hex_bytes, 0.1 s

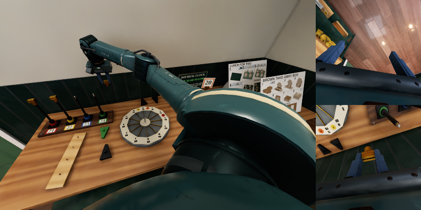R -308 299 578, -6 97 24, -98 -1 -19, 30. L -473 285 -277, -1 100 0, -50 0 -86, 110. Base. Head -53 40. Camera 570, 0 64 77, 100 0 0

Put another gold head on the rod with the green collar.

800800800800800800D9E800800800800800800000845868867800800
